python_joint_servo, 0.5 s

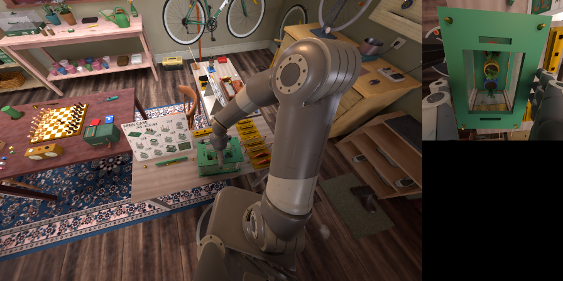R joints -14 30 25 128 -39 29 33, 400 246 183, 4 1 -100, 91 40 4, 152, tips 0 -100 172, 30 97 175, 0 97 175, -30 96 175. Torso joints 892. Base. Head 16 58. Camera 6 176 946, 50 15 -85, 28 -96 0
arm.servo_j([-0.243, 0.524, 0.436, 2.242, -0.683, 0.512, 0.582])
arm.gripper.move(0.152)
arm.move_thumb(0.000, -0.100, 0.172)
arm.move_index(0.030, 0.097, 0.175)
arm.move_middle(0.000, 0.097, 0.175)
arm.move_ring(-0.030, 0.096, 0.175)
torso.move(0.892)
base.move(0.000, 0.000, 0.000)
head.move(0.282, 1.021)

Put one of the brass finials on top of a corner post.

arm.servo_j([-0.224, 0.497, 0.456, 2.248, -0.667, 0.531, 0.557])
arm.move_thumb(0.000, -0.105, 0.168)
arm.move_index(0.030, 0.103, 0.170)
arm.move_middle(0.000, 0.103, 0.170)
arm.move_ring(-0.030, 0.103, 0.171)
head.move(0.280, 1.021)
